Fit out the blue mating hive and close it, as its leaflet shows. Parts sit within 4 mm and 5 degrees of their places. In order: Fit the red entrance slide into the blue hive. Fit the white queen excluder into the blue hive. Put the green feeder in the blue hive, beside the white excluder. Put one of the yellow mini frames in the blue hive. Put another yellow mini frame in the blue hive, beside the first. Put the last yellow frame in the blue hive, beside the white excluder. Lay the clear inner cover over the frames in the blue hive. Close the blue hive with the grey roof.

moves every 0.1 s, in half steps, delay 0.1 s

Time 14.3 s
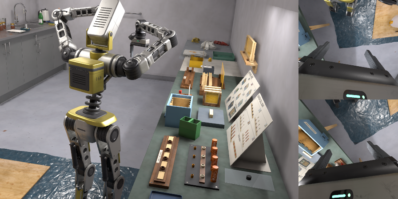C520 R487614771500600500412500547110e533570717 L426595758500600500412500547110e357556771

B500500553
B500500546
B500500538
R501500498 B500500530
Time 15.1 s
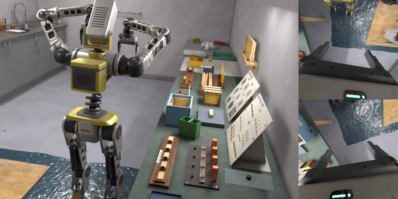C520 R471614780500600500405500530110e526570735 L414595756500600500405500530110e344556757

B523500500
B537500500
R500502506 B548500500
B556500500
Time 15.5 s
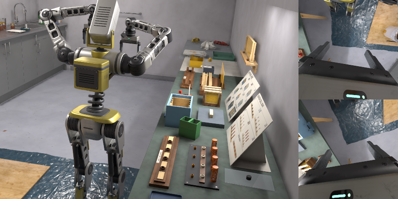C520 R476614793500600500405500531110e531570748 L418595770500600500405500530110e348556770

B561500500
B564500500
B564500501
B561500501
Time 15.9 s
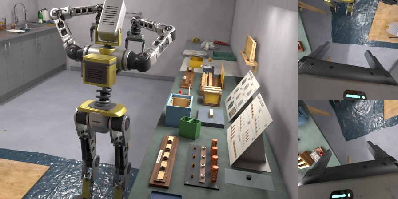C520 R484614820500600500405500530110e539570774 L427595796500600500405500530110e356556796

B555500500
B547500500
B536500500
B524500500
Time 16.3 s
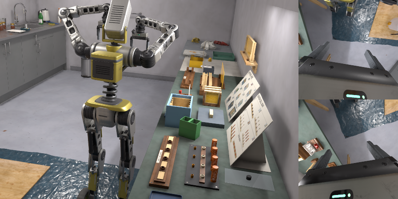C520 R491614840500600500405500530110e545570794 L433595816500600500405500530110e362556816

B511500500
B502500497
B499500490
B499500482
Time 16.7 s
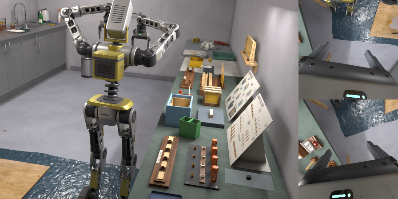C520 R493614841500600500405500532110e547570795 L435595818500600500405500532110e364556820

B500500474
B500500466
R501500498 B501500459
B501500452
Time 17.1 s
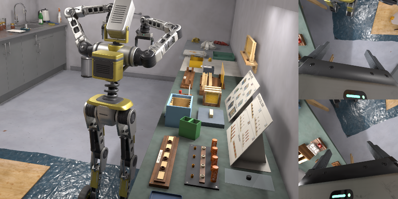C520 R501614837500600500409500540110e551570785 L441595819500600500409500540110e371556827

L502500501 B500500445
B500500439
R501500498 B500500433
B500500429
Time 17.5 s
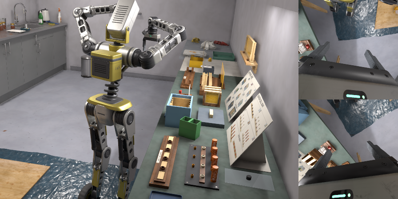C520 R518614824500600500419500558110e555570767 L456595820500600500419500558110e386556840

B500500425
L501500498 B500500421
B500500418
B500500417
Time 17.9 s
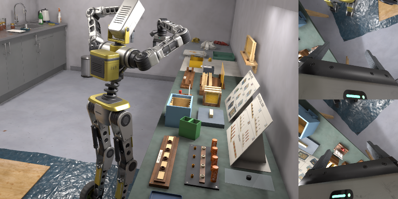C520 R534614806500600500435500576110e557570742 L472595816500600500435500576110e409556852

B500500416
B500500416
B500500416
B500500418
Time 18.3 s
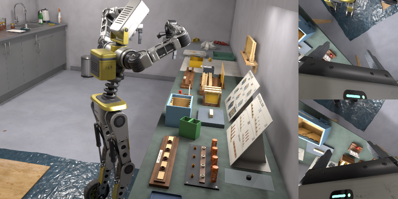C520 R544614786500600500453500588110e551570715 L486595810500600500453500588110e436556859

B500500420
B500500423
B500500426
B500500431
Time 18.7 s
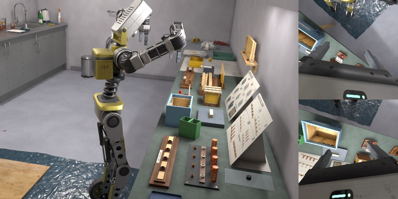C520 R550614764500600500475500597110e540570693 L499595800500600500475500597110e462556859

B500500436
B500500442
B500500448
B500500455
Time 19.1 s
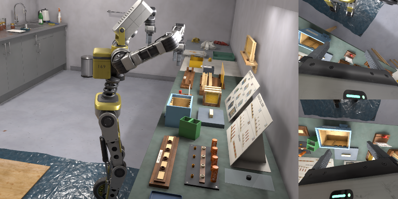C520 R551614746500600500492500600110e529570678 L507595790500600500492500600110e481556856

L499500502 B500500462
B500500470
B500500478
R500500503 B500500486
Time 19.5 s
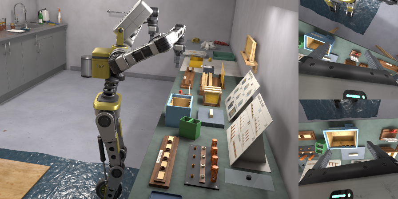C520 R550614736500600500502500600110e522570671 L510595784500600500502500600110e490556852

B500500494
L500500503
hold
L500500500
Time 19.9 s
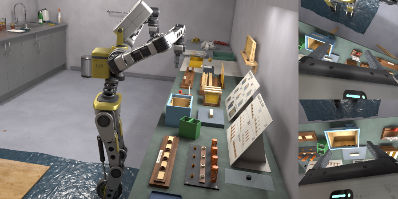C520 R549614736500600500503500600110e521570670 L511595785500600500503500600110e491556852

hold
hold
hold
R493502478500506500500 L515514510500502497496
R486506453500512500500 L528530522500502494487
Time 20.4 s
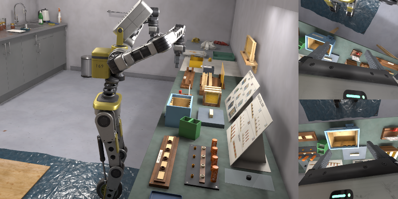C520 R549614734500600500504500600110e520571669 L512596785501600500503500600107e492557853

R480510426500516500500 L545548534501504493500
R473512410500520500500 L558560543501504490491
R470514398500524500500e448516411 L565566547499506489500e504550538
R468514397500524500500e441518413 L567566548499506489491e499550537
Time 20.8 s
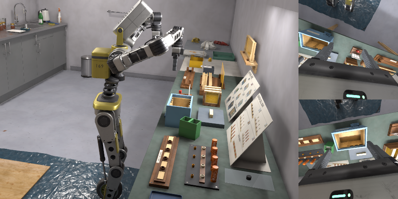C520 R544617716500600500519500598110e512574652 L523608794507600500507500600088e494567860

R468512397499524502500e438526419 L565566550499506489500e498550536
R470512398499524502500e436532425 L565568550499506489491e496552531
R470514398499524502500e430538431 L565568550499504489500
R470514398500524500500e428544437 L565566547499504489491
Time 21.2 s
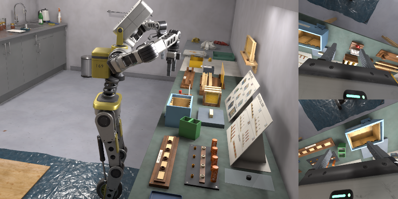C520 R537620694500600500536500593110e497581635 L537623804515599498511500599070e493578867

R471512403500522500500e429544445 L565566547499506486500
R475512411499520502500e435542456 L567566548499506486491
R479510433499516502500e450530472 L567566551499504489500
R487506457499512502500 L567566548499506489487
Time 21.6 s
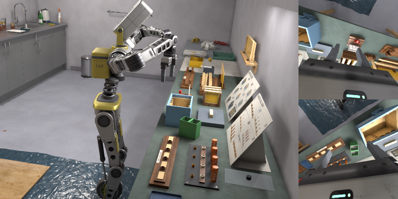C520 R531622675500600501550499587110e483589626 L551637814523597497514500599052e492587871

R494502479 L564568546499506486500
L561572543498506485495
L553574539498506487500
L546578533498504490500
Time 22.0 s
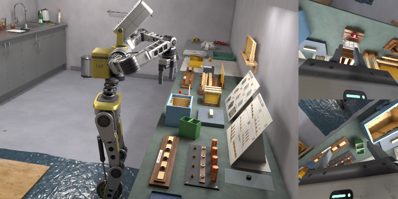C520 R530622673500600500552500586110e482590625 L564653823531595494519500598034e492594873

R500500500 L537582525
L527584518
L516578512
L509570508
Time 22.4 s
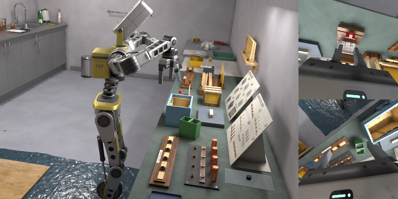C520 R530622673500600500552500586110e482590625 L570670827533594493520500598034e496599872

L503550503
L502528501
L500510500
hold
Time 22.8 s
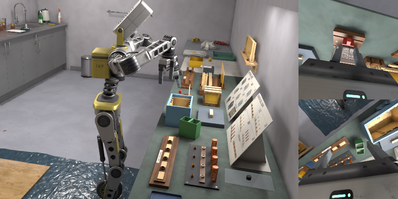C520 R530622673500600500552500586110e482590625 L570678828533594493520500598034e497601871

L500500500
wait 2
L498520499498498499500
L498540499
L500548500501498498500e506524500
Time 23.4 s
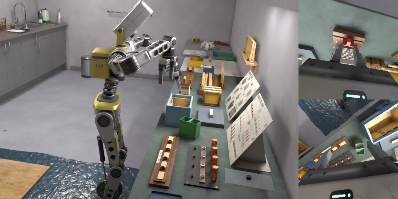C520 R530622673500600500552500586110e482590625 L570682828534594493519501598034e498602871

L500540500501498498500
L500526500
L500512500
L500506500
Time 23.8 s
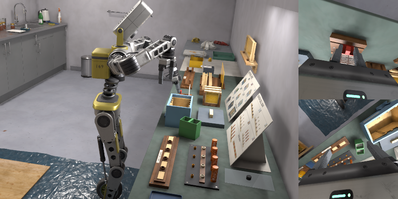C520 R530622673500600500552500586110e482591625 L570688828535594494518500598034e499605871

hold
hold
L500500500500500500466
hold
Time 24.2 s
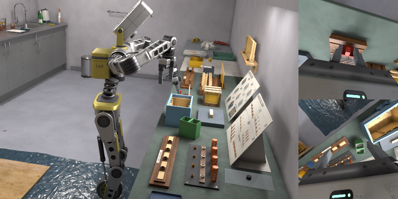C520 R530622673500600500552500586110e482591625 L570688828535594494518500598034e500605871

hold
hold
L500496500
L500480500
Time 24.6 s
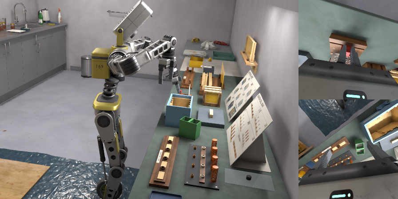C520 R530622673500600500552500586110e482591625 L570688828535594494518500598013e500605871

L498460499
L497442495
L489432488
L468440464
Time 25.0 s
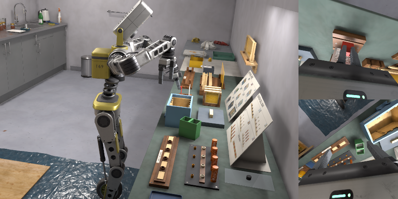C520 R530622673500600500552500586110e482591625 L569675826535593494518500598013e496603872

L449456439
L437476423
L431490418
L430498417499502502500e529486485
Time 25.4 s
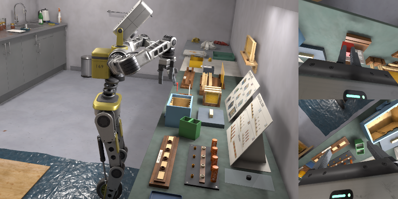C520 R530622673500600500552500586110e482591625 L557670812535593494518499598013e497601872

L432500414e545488473
L439500409e563488459
L447498406
L460496401
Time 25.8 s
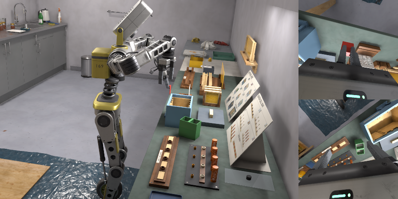C520 R530622673500600500552500586110e482590625 L542670790535594493519500598013e509598864

L469498396
L482498393
L492498391e579492383
L499498390499500502500
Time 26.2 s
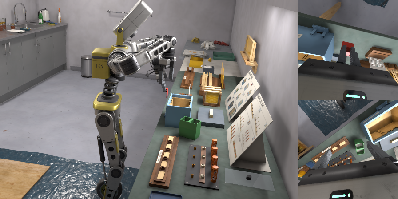C520 R530622673500600500552500586110e482590625 L539669767534594494519500598013e528597842

L502496389
L502498392
L502504398500502500500
L502520425
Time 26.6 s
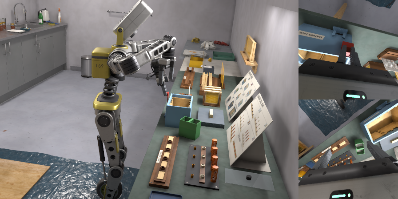C520 R530622673500600500552500586110e482590625 L539670747534594494519500598013e537598818

L501532456
L502528483
L501516496
hold
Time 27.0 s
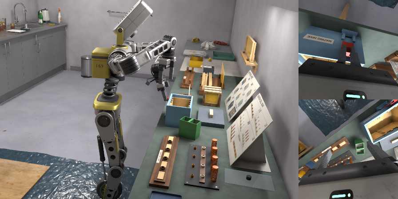C520 R530622673500600500552500586110e482590625 L539675741534594493519500598013e538602811

hold
hold
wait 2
L506508500500500503500
L511514499500500506500
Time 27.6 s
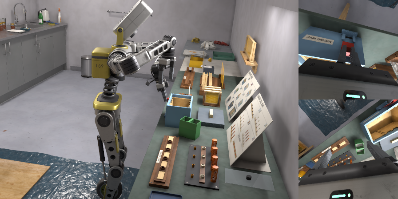C520 R530622673500600500552500586110e482590625 L539676741533594493520500598013e538602812

L508520499
L503524500
L498532499
L500538500
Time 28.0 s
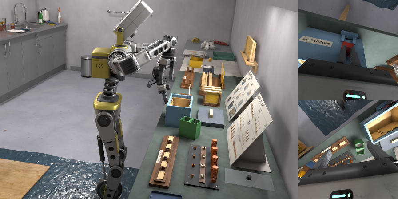C520 R530622673500600500552500586110e482590625 L540681741531595493519500598013e538605811

L500536500
L500526500
L500516500
L500508500
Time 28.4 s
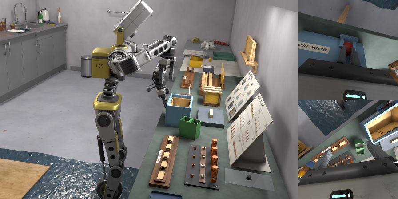C520 R530622673500600500552500586110e482590625 L541687741531595493519500598013e538609810

hold
L500500500
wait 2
L500500500500500500510
L500500500500500500509
hold
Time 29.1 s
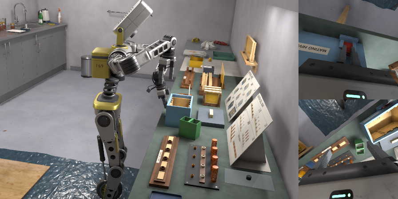C520 R530622673500600500552500586110e482590625 L541687741532595493519500598022e538609810

hold
L500488500
L500468500
L500444500502492501500
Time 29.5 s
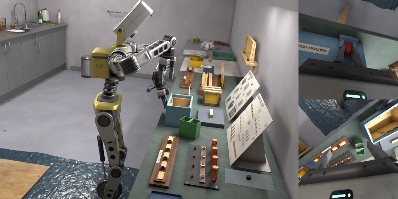C520 R530622673500600500552500586110e482590625 L541684741532595493519500598022e538607811

L500424503502480504500
L504412511502470507500
L511408523501466508500
L519418538499464507500
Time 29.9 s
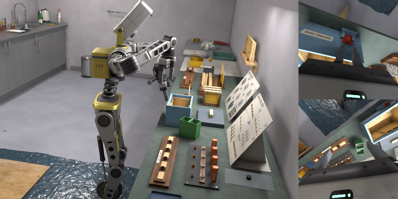C520 R530622673500600500552500586110e482590625 L542666743528596500500500600022e537598813

L526438549499466507500
L529460552499466507500
L529478549499464507500
L529490552499464507500
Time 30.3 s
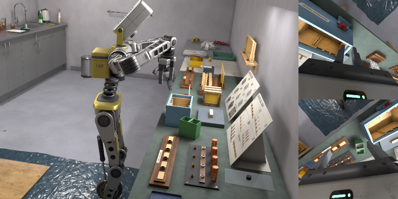C520 R530622673500600500552500586110e482590625 L547657753523597505478501597022e535594822

L534498562499464507500
L538502571498464506500e481498555
L545506579498464506500
L548506582496464507500
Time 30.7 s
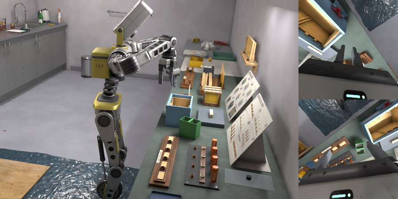C520 R530622673500600500552500586110e482590625 L556656768515598509449500586022e531594834

L549508583496464507500
L549508583496464505500
L549508583496464505500
L548506582495464506503
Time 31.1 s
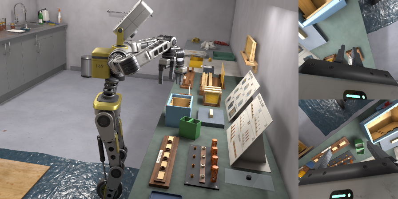C520 R530622673500600500552500586110e482590625 L565658784509599509431500572022e526597844

L548506582493464505500
L549506581495464503500
L550506582495464503500
L550506582495464503500
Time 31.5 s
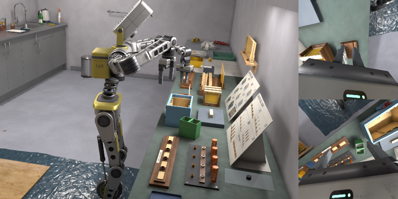C520 R530622673500600500552500586110e482590625 L575659802503600506414500551025e523600850

L549506583493464502500
L544508574494466500500
L538510560494468500500
L528518544496476502500
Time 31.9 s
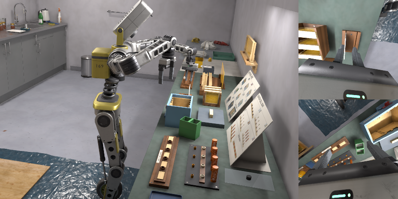C520 R530622673500600500552500586110e482590625 L586661820500600501403500524025e522602852

L519532530
L511532518
L505522507501500498500
L502510501
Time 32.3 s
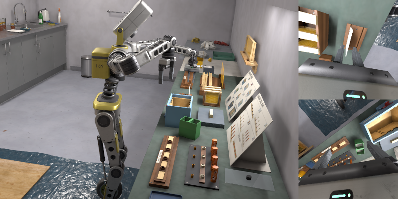C520 R530622673500600500552500586110e482590625 L589666824499600500402499519025e523605851

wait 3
L500500500
hold
hold
L496520502500500497500e493502508
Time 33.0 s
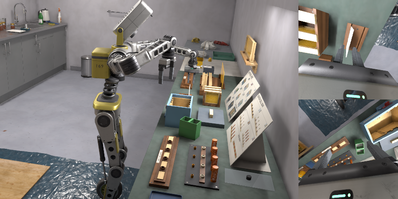C520 R530622673500600500552500586110e482590625 L589667824500600500402500519025e523605851

L495540503498500496500e491508511
L495548503
L499544502
L500528500
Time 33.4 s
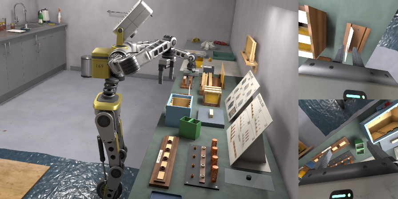C520 R530622673500600500552500586110e482590625 L588676825502600499402502519025e522608852

L500514500
L500504500
hold
L501500498501500498475
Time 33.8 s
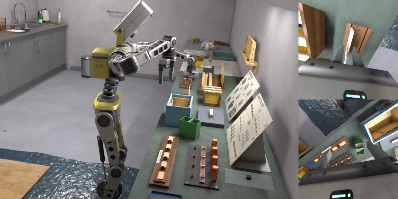C520 R530622673500600500552500586110e482590625 L588678825502600499402502519025e522609852

hold
hold
hold
L500496500
L500482500
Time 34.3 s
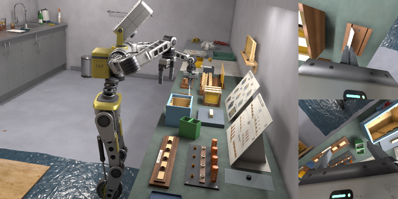C520 R530622673500600500552500586110e482590625 L589678824502600500402502519001e522609852

L500462500
L500444500
L500430500
L500424500
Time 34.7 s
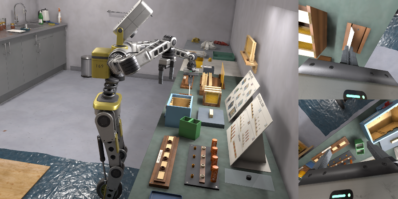C520 R530622673500600500552500586110e482590625 L589669824503600500402503519001e521604853

L500424500
L500428500
L500434500
L500448500
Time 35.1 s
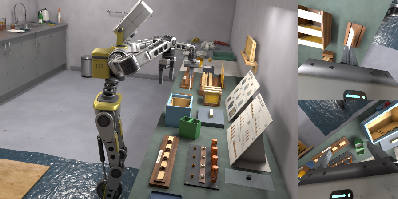C520 R530622673500600500552500586110e482590625 L588653825503600500402503519001e521599853

L500466500
L500484500
hold
L500500500
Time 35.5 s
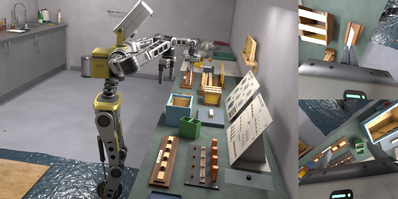C520 R530622673500600500552500586110e482590625 L588647824502600500402502519001e521597852

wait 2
B500500495
B500500486
B500500475
L500500497 B500500466
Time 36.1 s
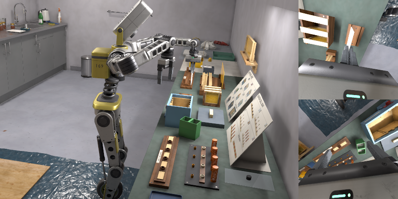C520 R526622669500600500556500583110e477590624 L592647817502600500403502524001e524597850

R498500499 B500500456
R498500499 L501500498 B500500448
L501500498 B500500440
L500500497 B500500434
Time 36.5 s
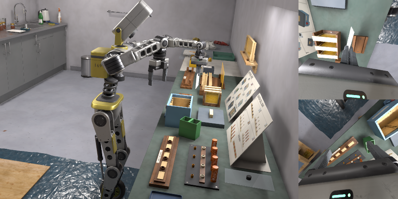C520 R512622657500600500569500573110e457591621 L601647793502600499408502539001e539597837

R498500499 B500500428
B500500424
B500500420
B500500419
